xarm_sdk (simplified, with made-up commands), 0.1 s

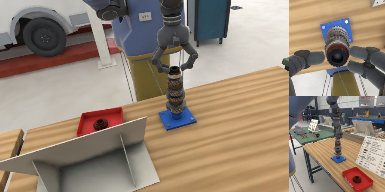R 610 -57 253, 0 0 -100, -27 -96 0, 41, tips 0 -33 159, 15 31 160, -15 31 160. Base. Camera 1253 -279 631, -81 11 -58, 23 96 -13
arm.set_servo_cartesian([609.7, -56.7, 253.0, -180.0, -0.2, -15.6])
arm.set_gripper_position(229)
arm.move_thumb(0.0, -32.8, 158.9)
arm.move_index(15.2, 30.7, 160.1)
arm.move_middle(-15.2, 30.7, 160.1)
base.move(0.0, 0.0, 0.0)

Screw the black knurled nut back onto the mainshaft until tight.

arm.set_servo_cartesian([610.0, -57.2, 252.8, -179.9, -0.1, 8.4])
arm.set_gripper_position(231)
arm.move_thumb(0.0, -32.7, 158.9)
arm.move_index(15.2, 30.8, 160.0)
arm.move_middle(-15.2, 30.8, 160.0)
base.move(0.0, 0.1, 0.0)
